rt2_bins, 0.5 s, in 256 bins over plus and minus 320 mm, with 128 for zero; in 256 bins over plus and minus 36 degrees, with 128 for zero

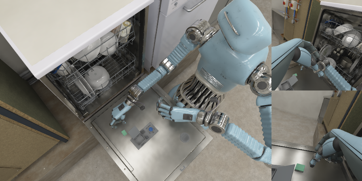R 626 -198 637, 9 36 -93, 97 -24 0, 19, tips 17 59 127, 16 119 127, 6 70 81, -9 63 72, -20 61 63. L 401 -57 947, -46 -68 -57, -83 56 0, 58, tips 16 -52 128, 25 -126 127, 6 -127 127, -11 -127 122, -27 -130 106. Camera 744 77 1805, -27 -30 -92, -74 67 0

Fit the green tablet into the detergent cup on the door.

0 128 131 120 128 128 135 210 128 128 128 128 128 128 128 128 128 128 128 128 128 128 128 128 128 128 128 128 128 119 128 128 128 128 128 128 128 128 128 128 128 128 128 128 128
